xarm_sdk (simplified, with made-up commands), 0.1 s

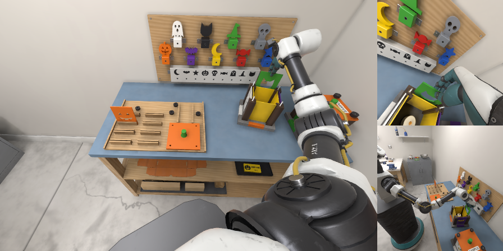R 465 -722 235, 8 -2 -100, 70 -71 7, 0, tips 15 39 124, 24 51 125, 5 52 124, -10 40 59, -20 38 55. Base. Head -29 49. Camera 77 -44 642, 55 -31 -77, -48 -88 1
arm.set_servo_cartesian([465.0, -721.9, 235.4, 176.1, -2.4, 44.8])
arm.set_gripper_position(0)
arm.move_thumb(15.1, 38.6, 123.8)
arm.move_index(24.4, 50.9, 125.4)
arm.move_middle(5.2, 51.5, 124.5)
arm.move_ring(-9.6, 40.1, 58.9)
arm.move_little(-20.4, 37.7, 54.5)
base.move(0.0, 0.0, 0.0)
head.move(-28.6, 48.8)

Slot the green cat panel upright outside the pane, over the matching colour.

arm.set_servo_cartesian([465.1, -721.7, 197.3, 176.1, -2.4, 44.9])
arm.move_thumb(20.3, 73.0, 105.3)
arm.move_index(18.1, 32.2, 115.6)
arm.move_middle(4.9, 36.0, 115.1)
arm.move_ring(-9.7, 40.4, 58.9)
arm.move_little(-19.8, 37.6, 54.7)
head.move(-28.7, 48.6)
